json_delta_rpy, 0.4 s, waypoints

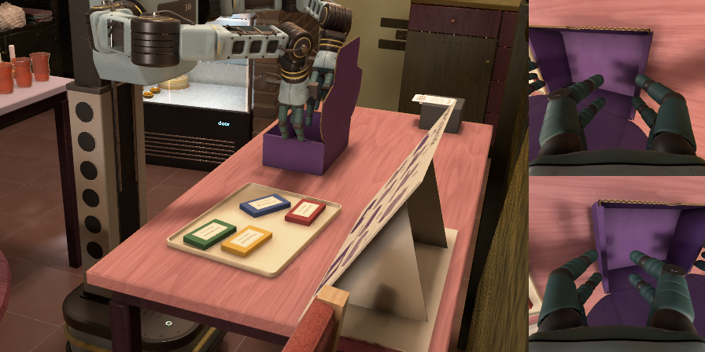R 484 -100 889, -1 31 -95, 0 95 31, 41, tips 19 -33 133, 19 25 131, -19 25 131, -19 -31 133. L 482 90 892, -1 -34 -94, -4 94 -34, 41, tips 19 32 133, 19 -25 131, -19 -25 131, -19 31 133. Base. Camera 923 -1469 1366, -33 86 -39, 93 37 3

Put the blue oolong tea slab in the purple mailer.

{"right": {"position": {"x": -5.6, "y": -96.6, "z": 9.4}, "rotation": {"roll": -18.1, "pitch": -0.1, "yaw": 0.1}, "grip": 0.51, "thumb": {"thumb_x": -0.5, "thumb_y": -7.9, "thumb_z": -2.0}, "index": {"index_x": 0.0, "index_y": 15.5, "index_z": 0.0}, "middle": {"middle_x": 0.0, "middle_y": 15.0, "middle_z": 0.0}, "ring": {"ring_x": 0.0, "ring_y": -10.2, "ring_z": -2.0}}, "left": {"position": {"x": -25.1, "y": 66.7, "z": 88.7}, "rotation": {"roll": -3.7, "pitch": 17.8, "yaw": 33.3}, "grip": 0.24, "thumb": {"thumb_x": 0.0, "thumb_y": -8.3, "thumb_z": -2.1}, "index": {"index_x": 0.0, "index_y": 3.7, "index_z": -0.1}, "middle": {"middle_x": 0.0, "middle_y": 4.4, "middle_z": -0.1}, "ring": {"ring_x": 0.0, "ring_y": -9.4, "ring_z": -2.0}}, "base": {"forward": 0.1, "left": 0.0, "turn_left": 0.0}}
